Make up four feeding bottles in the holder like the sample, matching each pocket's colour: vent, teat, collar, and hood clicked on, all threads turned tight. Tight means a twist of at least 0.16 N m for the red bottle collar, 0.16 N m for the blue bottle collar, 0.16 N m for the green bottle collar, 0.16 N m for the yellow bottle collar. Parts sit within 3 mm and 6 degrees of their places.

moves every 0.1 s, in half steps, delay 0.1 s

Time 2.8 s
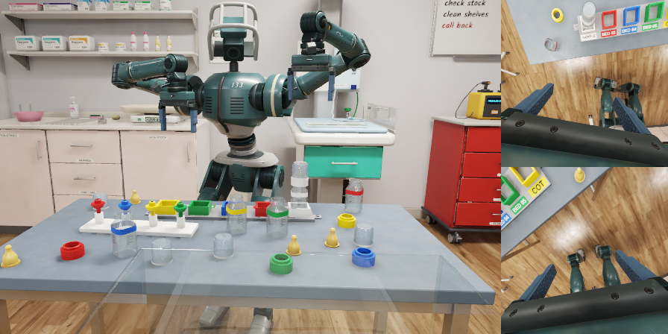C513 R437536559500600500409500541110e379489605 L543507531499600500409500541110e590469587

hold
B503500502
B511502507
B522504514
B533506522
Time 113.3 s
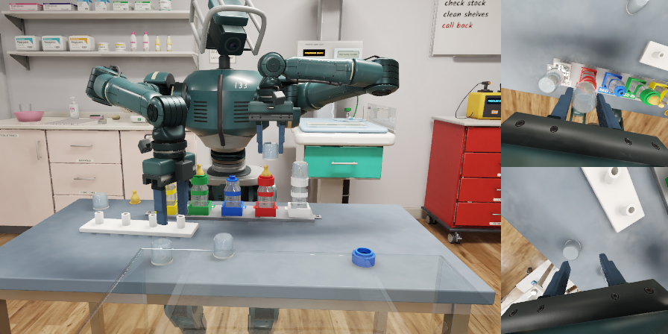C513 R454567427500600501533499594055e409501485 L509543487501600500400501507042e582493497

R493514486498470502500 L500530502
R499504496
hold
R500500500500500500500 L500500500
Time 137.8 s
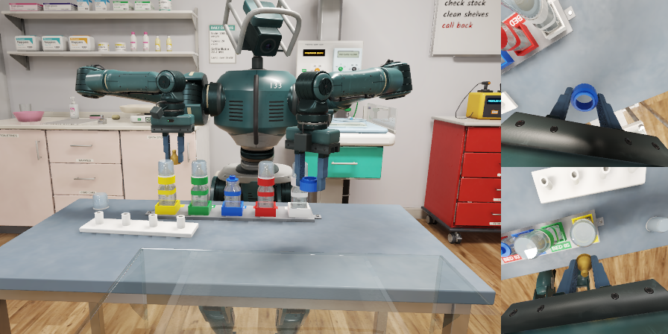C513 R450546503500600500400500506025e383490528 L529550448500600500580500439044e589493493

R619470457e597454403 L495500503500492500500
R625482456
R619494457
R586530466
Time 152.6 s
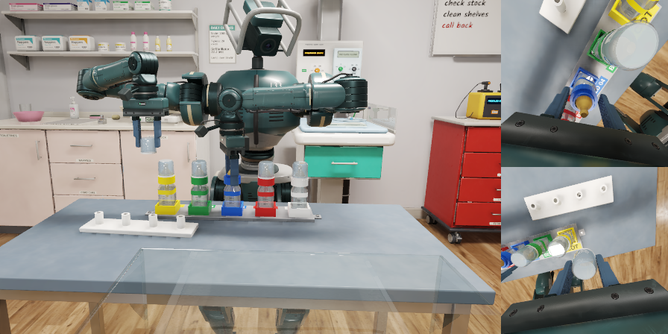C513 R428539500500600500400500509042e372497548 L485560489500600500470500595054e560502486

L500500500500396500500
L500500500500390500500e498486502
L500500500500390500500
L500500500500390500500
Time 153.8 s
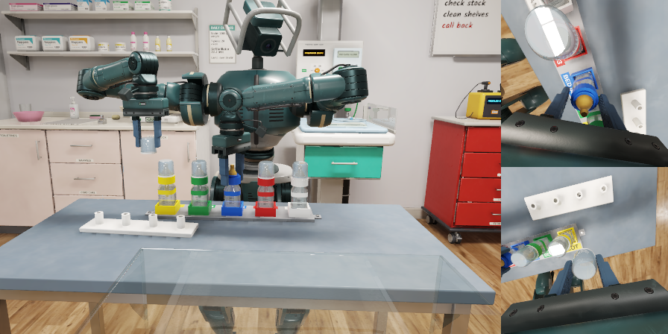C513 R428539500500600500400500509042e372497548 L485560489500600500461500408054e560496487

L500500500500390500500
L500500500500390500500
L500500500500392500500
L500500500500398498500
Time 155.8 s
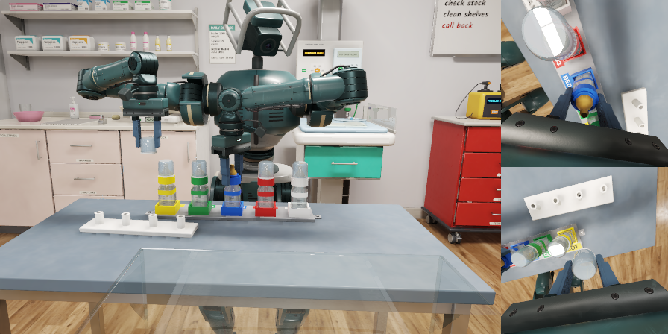C513 R428539500500600500400500509042e372497548 L485561489500600500425500434043e560498487

L498500500502614500500
L498500500502612500500e498504500
L498500500502614502500
L498500502500614502500
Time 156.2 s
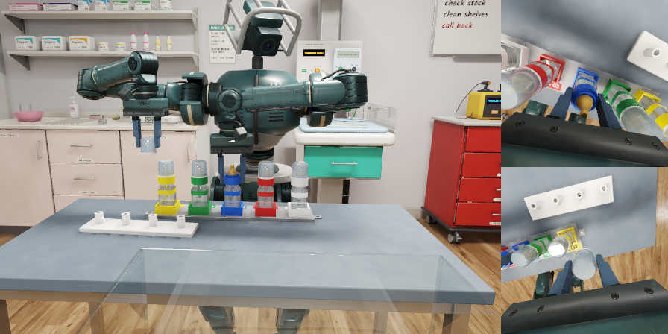C513 R428539500500600500400500509042e372497548 L485561489501600500401501513043e560500487

L498500502500614502500
L498500502502612502500
L498500502502596502500
L496500499502576502500
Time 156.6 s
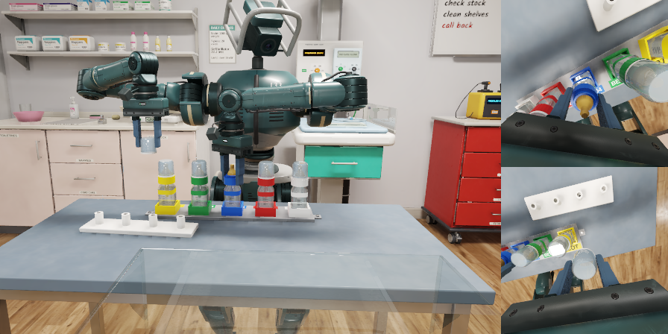C513 R428539500500600500400500509042e372497548 L486561489501600500441500581044e561502486

L496500501500560500500
L498500502500542500500
L499500504502524502500
hold
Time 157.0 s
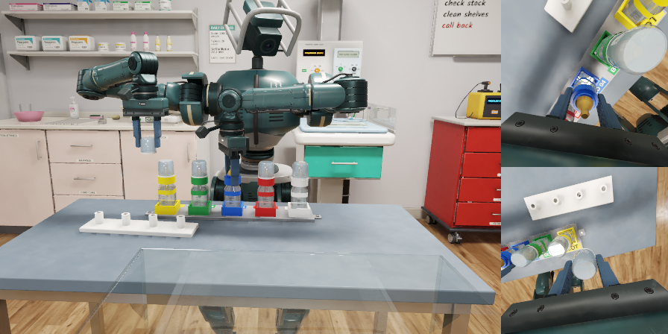C513 R428539499500600500400500509042e372497548 L485561489500600500473500596044e560503486

hold
L500500502500506500514
hold
hold
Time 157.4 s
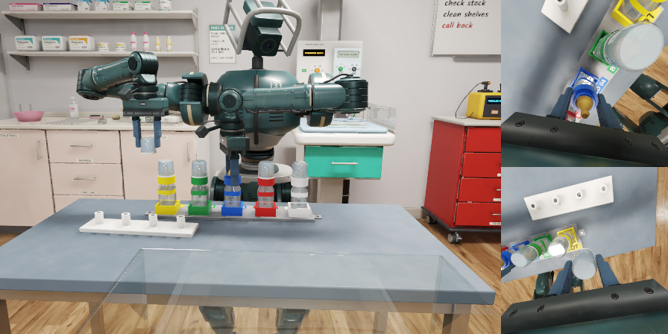C513 R428539500500600500400500509042e372497548 L485561489500600500475500597052e560503486

L500500500
L500496500
L500476500
L500450498
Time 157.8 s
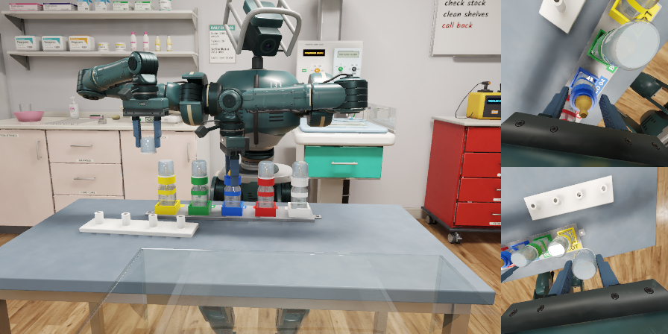C513 R428539500500600500400500509042e372497548 L485560490500600500476500597057e560502486

L505416497500490500500
R504500499 L517392495500482500540
R529498496 L554402484500478500540e551446512
R561494490 L593428474500478498540e587464515
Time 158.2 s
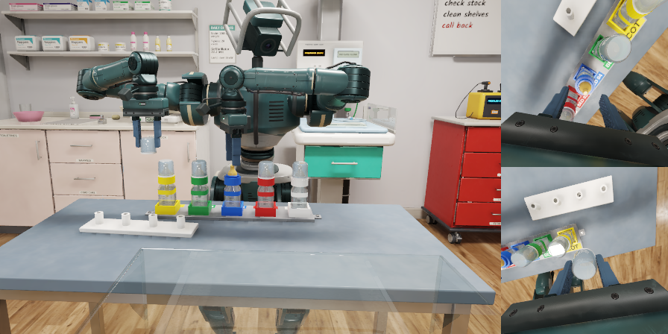C513 R428539499500600500400500510042e373496546 L488541489500600500468500595063e566491488

R597492483 L615448468500478500540e604480521
R621492478 L619456467500478500534e606486530
R631490478 L621458467502478498500
R633490478e592454400 L619458467502478498500
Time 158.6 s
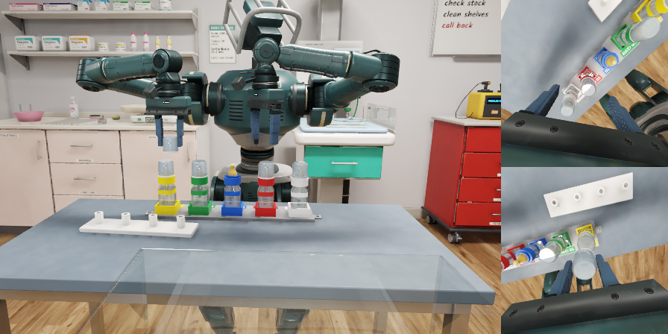C513 R450537495499600500400499509042e386486525 L513529482499600500452500588099e589488495

R633490478e600458410 L612462470500478498500
R627496479e603470423 L599470473498478500500
R604528482e588494436 L571486480500482500500
R574560486e565514452 L543502488500488498500
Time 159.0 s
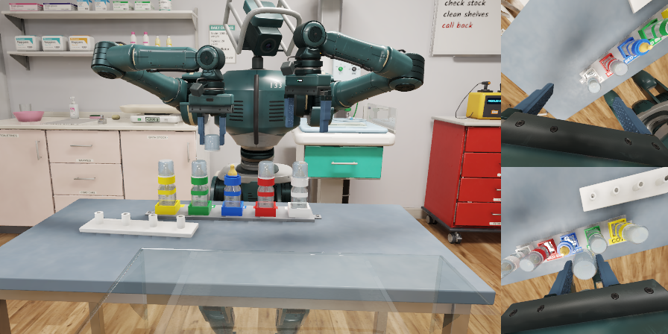C513 R478536491499600500400499509042e408480508 L536521476499600500439500579110e604488503

R538566491 L518508493500494498500
R511552496 L504504499
R500528498
R498510500
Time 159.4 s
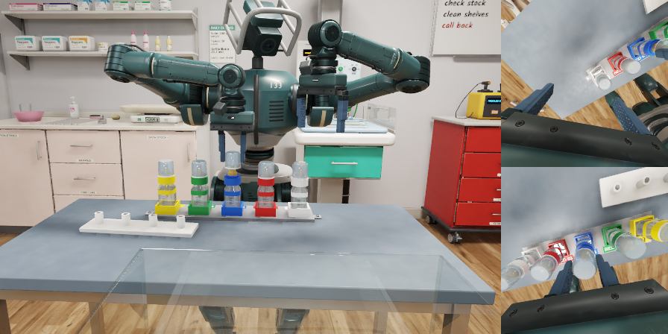C513 R485549490500600500400500509042e413485504 L540522475500600500436500576110e606489504

hold
hold
R500504500500500500490
R500508500
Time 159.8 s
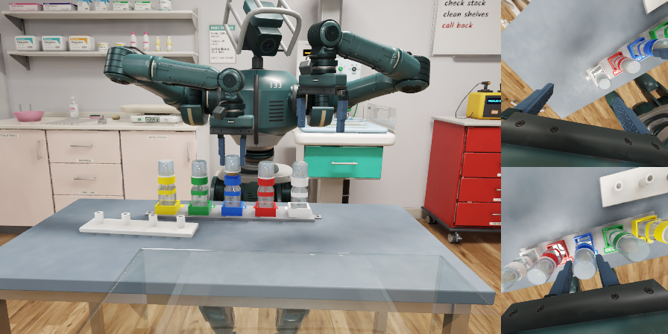C513 R485549490500600500400500510042e413485504 L540522475500600500436500576110e606489504

R500510500
R500510500
R500510500
R500508500
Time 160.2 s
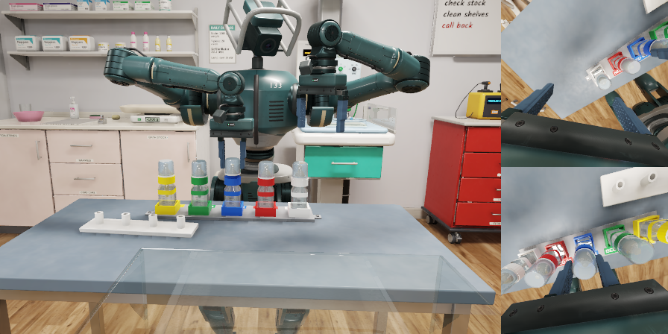C513 R485552490500600500400500510042e413486503 L540522475500600500436500577110e606489504

R500506500
R500504500
hold
hold
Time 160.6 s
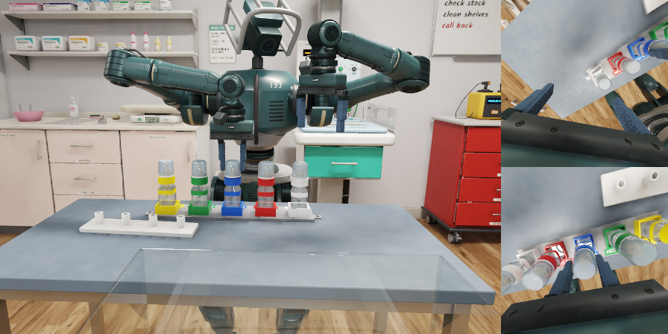C513 R485553490500600500400500509042e413486503 L540522475500600500436500577110e606489504

R500510500
R500518500
R498524500
R498528500
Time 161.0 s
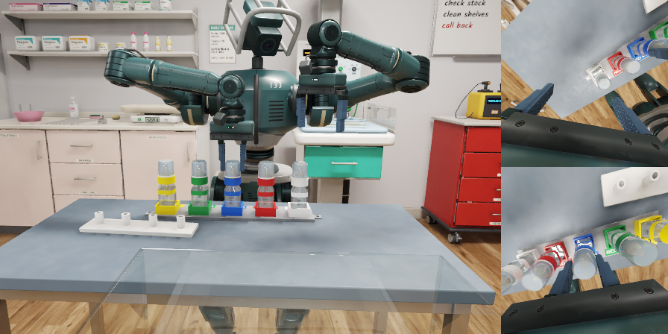C513 R485553490500600499400500510042e413487503 L540522475500600500436500577110e606489504

R500528500
hold
R500516500
R500504500
R500490500
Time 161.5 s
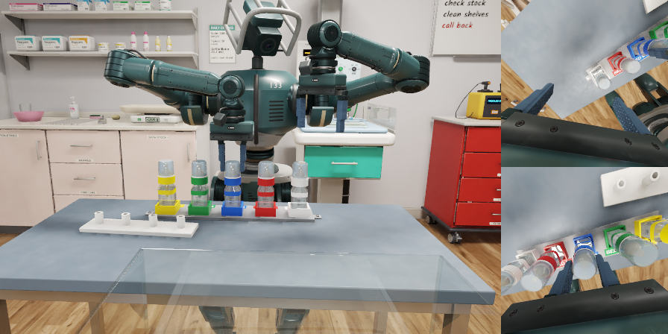C513 R485553490500600500400500510042e413487503 L540523475500600500436500576110e606489504

R500478500
R500480500
R500492500
R500498500
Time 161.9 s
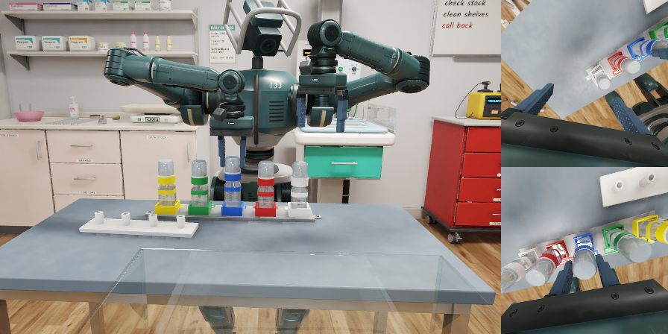C513 R485550490500600500400500510042e412486503 L540522475500600500436500577110e606489504

hold
R500500500
R500508500
R500518500
R500518500e500502498
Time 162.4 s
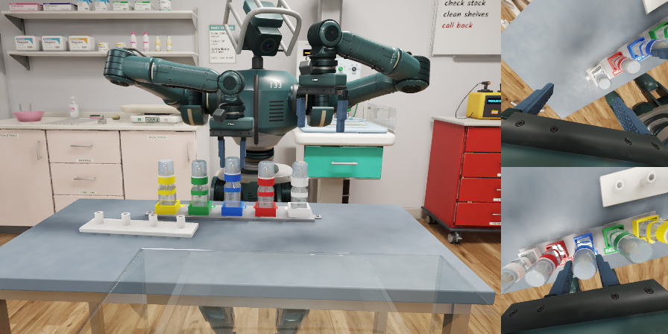C513 R485552490500600500400500510042e412487503 L540522475500600500436500577110e606489504

R500510500500500500514
R500504500 L500500500
hold
hold
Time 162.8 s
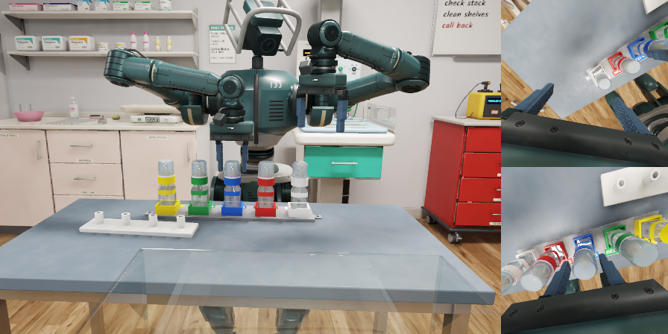C513 R485553490500600500400500510056e413486503 L540522475500600500436500577110e606489504

R500494500
R500464500
R492432500500500500540
R460416504500500500540
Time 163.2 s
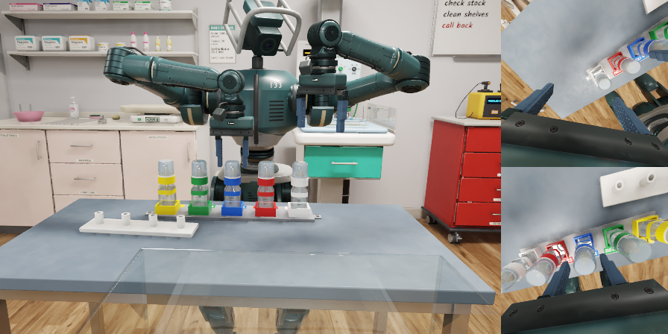C513 R485546490500600500400500509056e412483504 L540522475500600500436500577110e606489504

R427416508500500500540
R400428510500500500540e419484569
R385438513500500500536e412496580
R379442514e416508583
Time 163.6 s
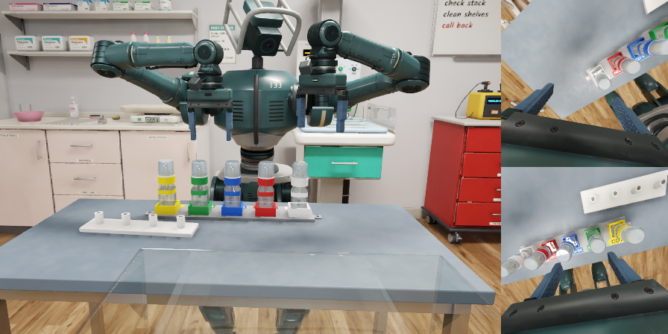C513 R465529492500600499400501509092e395480519 L540522475500600500436500577110e606489504

R383448513e427516579
R406470510e447520563
R435492507
R467500503
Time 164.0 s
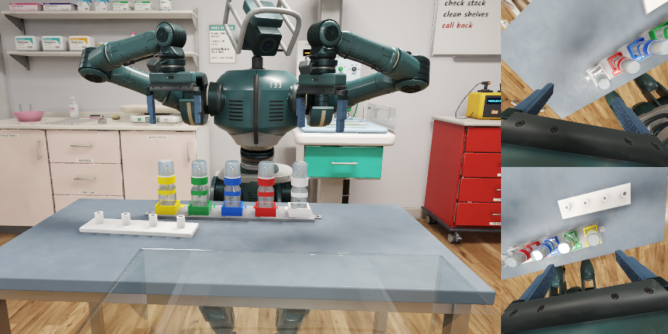C513 R445522494501600499400501509110e382484533 L540522475500600500436500577110e606489504

R489502502
hold
hold
hold
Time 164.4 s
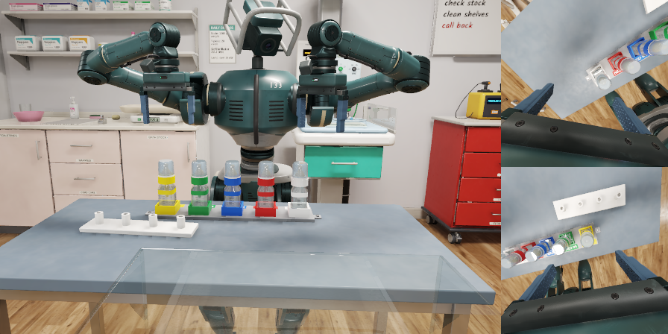C513 R443522494500600500400500509110e382485533 L540522475500600500436500576110e606489504

hold
hold
hold
hold
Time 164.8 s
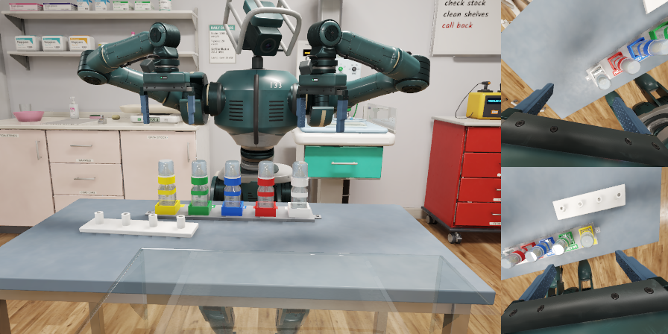C513 R443522494500600500400500509110e382485533 L540522475500600500436500577110e606489504

hold
hold
hold
hold
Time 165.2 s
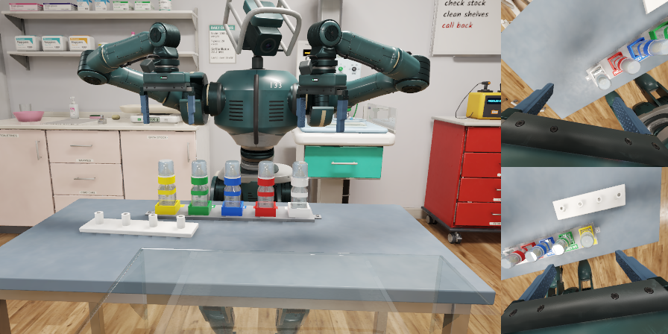C513 R443522494500600500400500509110e382485533 L540522475500600500436500577110e606489504

done
